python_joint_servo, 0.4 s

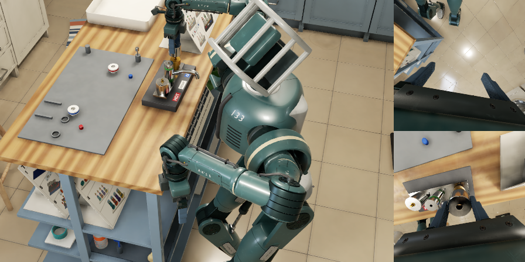R joints 86 127 -81 111 -85 94 16, 164 -587 151, 1 0 -100, -53 -85 -1, 49. L joints -26 127 46 123 125 -83 53, 343 237 257, 0 0 -100, 0 100 0, 110. Torso joints 403. Base. Camera 529 1164 1485, -18 -68 -71, -97 25 0
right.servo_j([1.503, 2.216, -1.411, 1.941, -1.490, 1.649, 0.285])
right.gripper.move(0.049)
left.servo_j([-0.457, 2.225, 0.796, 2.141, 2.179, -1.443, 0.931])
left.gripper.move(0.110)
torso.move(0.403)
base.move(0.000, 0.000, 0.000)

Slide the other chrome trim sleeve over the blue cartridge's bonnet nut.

right.servo_j([1.523, 2.219, -1.516, 1.961, -1.543, 1.571, 0.296])
right.gripper.move(0.043)
left.servo_j([-0.460, 2.225, 0.794, 2.145, 2.175, -1.438, 0.933])
torso.move(0.405)
